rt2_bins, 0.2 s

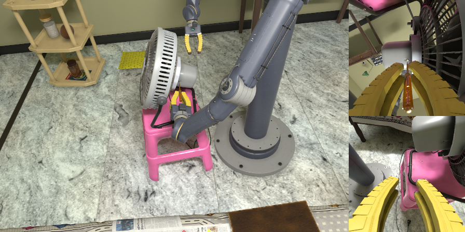R 370 -202 658, 0 77 -64, 100 0 0, 35. L 469 143 661, 2 -100 -2, 96 2 28, 9. Camera 424 1111 1589, 6 -67 -74, -100 2 -10

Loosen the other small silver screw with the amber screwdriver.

0 128 128 128 128 128 128 177 128 127 127 128 128 128 255
